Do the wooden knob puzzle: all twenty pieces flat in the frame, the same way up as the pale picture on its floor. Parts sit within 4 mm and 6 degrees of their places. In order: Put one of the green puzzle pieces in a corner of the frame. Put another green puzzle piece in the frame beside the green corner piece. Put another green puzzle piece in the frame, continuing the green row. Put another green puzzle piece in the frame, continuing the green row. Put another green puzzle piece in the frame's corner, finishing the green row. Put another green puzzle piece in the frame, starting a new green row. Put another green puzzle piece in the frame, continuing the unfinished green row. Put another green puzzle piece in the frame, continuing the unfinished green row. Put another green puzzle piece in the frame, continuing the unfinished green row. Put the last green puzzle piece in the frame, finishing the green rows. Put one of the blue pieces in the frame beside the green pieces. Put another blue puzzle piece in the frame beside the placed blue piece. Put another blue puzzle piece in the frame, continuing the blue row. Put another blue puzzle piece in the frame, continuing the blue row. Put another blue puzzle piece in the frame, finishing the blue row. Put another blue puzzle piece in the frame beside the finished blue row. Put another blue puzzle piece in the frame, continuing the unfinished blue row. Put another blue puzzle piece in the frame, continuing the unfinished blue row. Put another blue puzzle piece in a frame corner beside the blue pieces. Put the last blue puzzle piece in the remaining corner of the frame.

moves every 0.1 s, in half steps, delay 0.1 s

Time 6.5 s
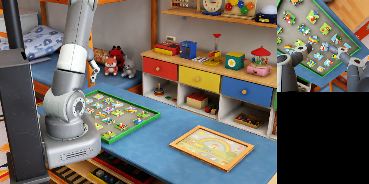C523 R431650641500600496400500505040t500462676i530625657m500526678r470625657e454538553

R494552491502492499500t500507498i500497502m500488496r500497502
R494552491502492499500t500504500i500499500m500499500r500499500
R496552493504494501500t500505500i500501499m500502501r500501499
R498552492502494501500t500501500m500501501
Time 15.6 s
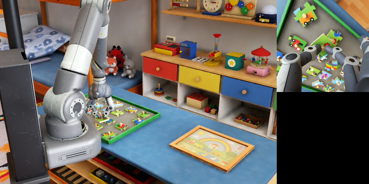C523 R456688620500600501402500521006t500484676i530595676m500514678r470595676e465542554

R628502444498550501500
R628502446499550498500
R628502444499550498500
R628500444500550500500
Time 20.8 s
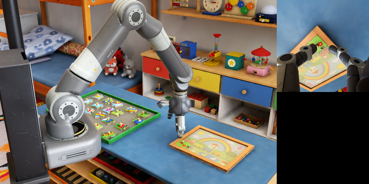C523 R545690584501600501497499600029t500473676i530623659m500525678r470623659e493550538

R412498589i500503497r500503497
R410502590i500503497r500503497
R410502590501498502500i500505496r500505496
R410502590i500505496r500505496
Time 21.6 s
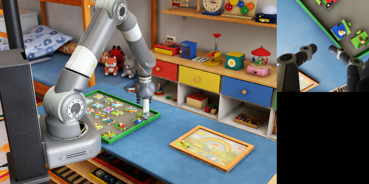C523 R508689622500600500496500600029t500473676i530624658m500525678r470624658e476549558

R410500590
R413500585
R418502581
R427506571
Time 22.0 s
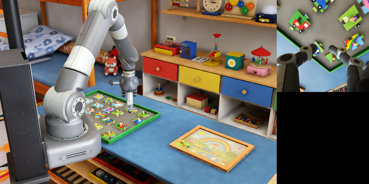C523 R486688645500600499496501600029t500473676i530625657m500525678r470625657e468554570

R439512559
R454520545
R467526531
R484526517
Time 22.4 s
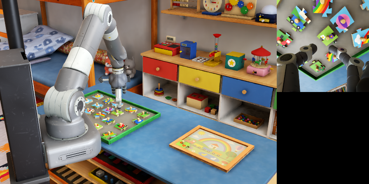C523 R472691659500600499495501600029t500473676i530625657m500525678r470625657e462560579

R493520506
R500510500
hold
hold
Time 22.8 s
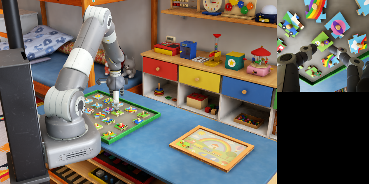C523 R470695662500600500495500600029t500473676i530625657m500525678r470625657e461563582

hold
hold
R501502498
R501506498t500505500m500495500
R501514498
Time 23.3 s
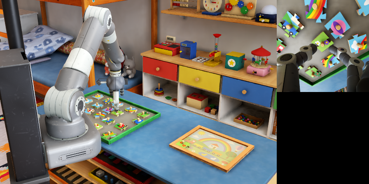C523 R470695662500600500495500600028t500473676i530625657m500525678r470625657e461563582

R502520499t500505500m500495500
R502524499t500505500m500495500
R501522498t500505500m500495500
R501516496t500505500m500495500
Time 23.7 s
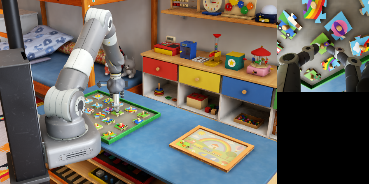C523 R470699662500600500495500600016t500479676i530625657m500518678r470625657e462565583

R499510498t500505500m500495500
Rt500505500m500495500
Rt500502499m500497498
Rt500506497i500495504m500490495r500495504
Rt500510496i500493506m500484493r500493506
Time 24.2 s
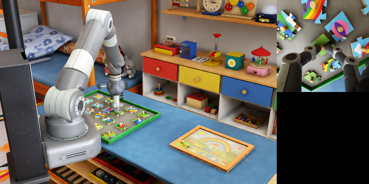C523 R470701662500600500495500600008t500483676i530625657m500515679r470625657e462567584

Rt500511496i500492506m500483493r500492506
R501498498t500511496i500492506m500483493r500492506
R501492498i500492506r500492506
R501482498i500492505r500492505
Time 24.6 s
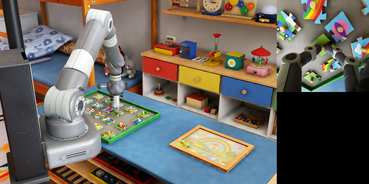C523 R470701662500600500495500600006t500484675i530616664m500514678r470616664e462567584

R501470498i500492505r500492505
R501468498i500492505r500492505
R501472498i500492505r500492505
R501482498i500492505r500492505
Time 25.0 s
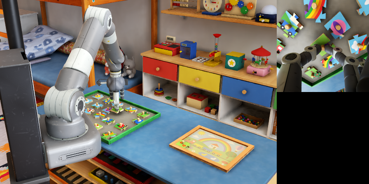C523 R470695662500600500495500600006t500484675i530606670m500514678r470606670e462563582

R501492498i500492504r500492504
hold
hold
R506494492
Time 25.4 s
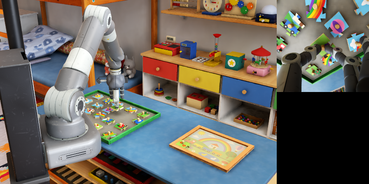C523 R470692662500600500495500600006t500484675i530597675m500514678r470597675e461562581

R516488481
R533484467
R547488451
R566490435
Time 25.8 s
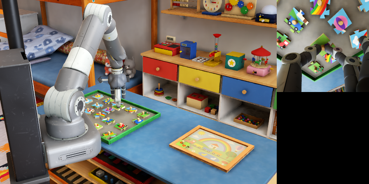C523 R473690658500600500495500600006t500484675i530596676m500514678r470596676e463559578

R578494420
R590498408
R597500404
R597502404
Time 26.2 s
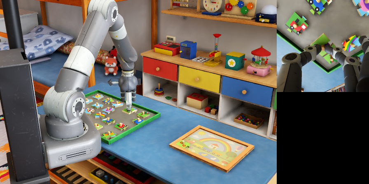C523 R489689641500600500495500600006t500484675i530596676m500514678r470596676e470553567

R597502403498502501500
R598502400
R598502402
R598502402
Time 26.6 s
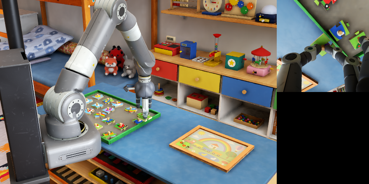C523 R510689620500600500496500600006t500484675i530596676m500514678r470596676e478549556

R597502403500502500500
R598502402
R597502403
R595502405
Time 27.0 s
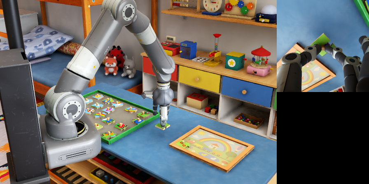C523 R529688601500600500497500600006t500484675i530596676m500514678r470596676e487548544

R592502410
R582506419
R571510430
R554518445498502499500
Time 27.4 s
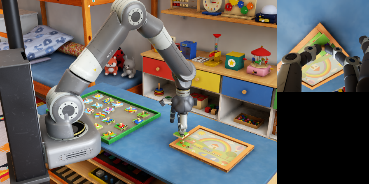C523 R551689579500600500497500600006t500484675i530596676m500514678r470596676e495550534

R541522458
R524524475
R513520488
R505512495
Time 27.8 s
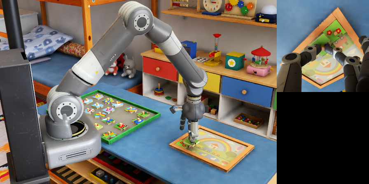C523 R560693569500600499498501600006t500484675i530596676m500514678r470596676e501554531

hold
R501502498502500499500
hold
hold
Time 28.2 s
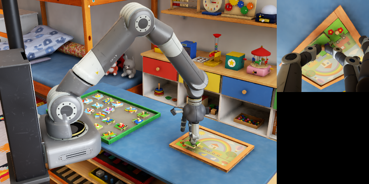C523 R560694569500600500497500600006t500484675i530596676m500514678r470596676e502555531

R500512500
R502520499
R501522498
R501518498
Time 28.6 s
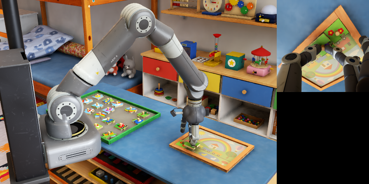C523 R560696569500600500498500600006t500484675i530596676m500514678r470596676e503556531

R499516498
R502516499
R502514499
R499516498
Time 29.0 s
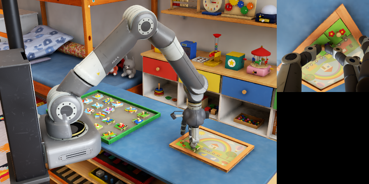C523 R560699569500600500498500600006t500485675i530596676m500514678r470596676e504557532

hold
hold
R499514498
hold
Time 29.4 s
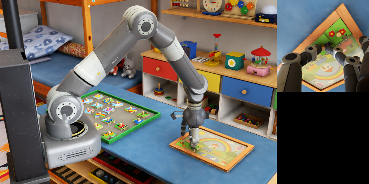C523 R560699569500600499497501600006t500485675i530596676m500515678r470596676e504558532

hold
R499508496
R499502496
R499494498t500508497i500499501m500481491r500499501
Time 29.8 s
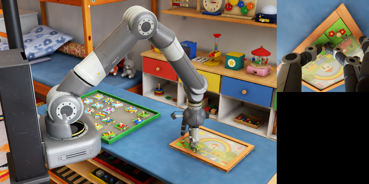C523 R560699569500600499497501600006t500486675i530596676m500515678r470596676e504558532

R499486498
R501484498
R501488498
R501494498
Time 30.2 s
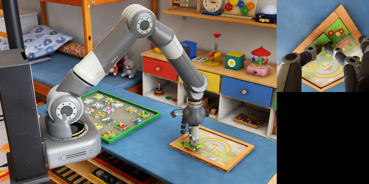C523 R560697569500600500498500600006t500485675i530595676m500514678r470595676e503556531

hold
hold
hold
R502504499498500499500
R502508499495500497500
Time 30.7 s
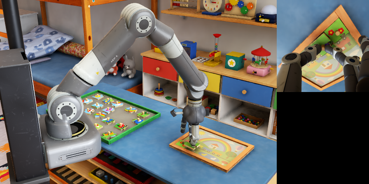C523 R560696569500600500498500600006t500485675i530595677m500514678r470595677e502555531

R502514499
R502518499
R501516498
R499514498
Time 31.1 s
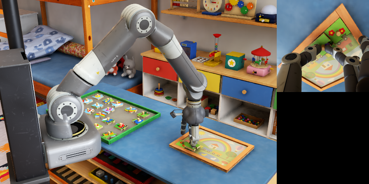C523 R560697569502600498498502600006t500485675i530595677m500514678r470595677e503556533

R499514498
R501514498
hold
hold
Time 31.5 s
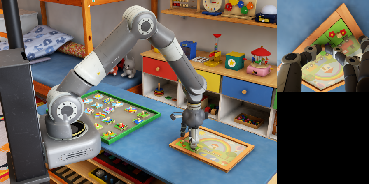C523 R560701569502600498498502600006t500485675i530595677m500514678r470595677e504558534

hold
R499504498t500505498m500491496
Rt500501500m500499500
Rt500498500m500501500
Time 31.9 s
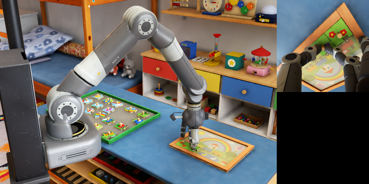C523 R560701569502600498498502600006t500485675i530595677m500514678r470595677e504558534

R502502499t500497500m500502500
R502502499t500496500m500503500
R500498500t500492500i500508496m500508500r500508496
R500488500500502500500t500492500i500517491r500517491
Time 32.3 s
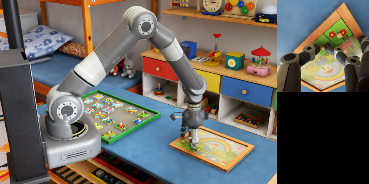C523 R560701569502600498498502600013t500481675i530595677m500518678r470595677e504558534

R497476503i500517490r500517490e476484519
R487460514500506500500i500513491r500513491
R473450532500512500500i500506495m500501500r500506495
R452458560500520500500i500507494r500507494
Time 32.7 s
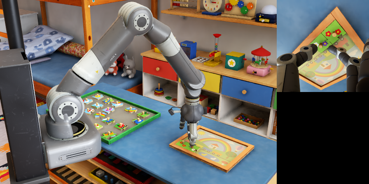C523 R558693572502600498501502600026t500474675i530611668m500524678r470611668e500554535

R431478584501528502500i500508494r500508494
R420492597501532502500
R417498602500534500500
R415502603500536500500i500505496r500505496
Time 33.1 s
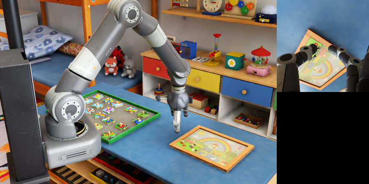C523 R543688591501600498523502597027t500474675i530617663m500524678r470617663e490550543

R413502603501534502500i500505495r500505495
R413502603502534501500i500505495r500505495
R413502603502534499500i500505496r500505496
R413502603502534499500
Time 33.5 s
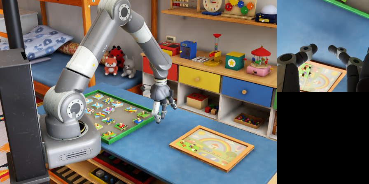C523 R524688614501600498548502587027t500474675i530619662m500524678r470619662e481550556

R415502603502534501500
R415502603502536501500r500504496
R413502603502536501500
R413502603502534499500
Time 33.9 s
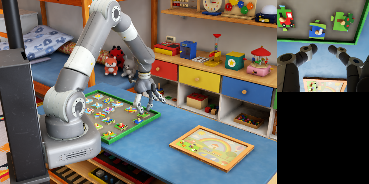C523 R505688638500600498570501571027t500474675i530623659m500524678r470622659e471554569

R413502603502534499500r500504496
R413500603502534499500r500503497
R415500603502534499500
R415502603502534499500i500502498
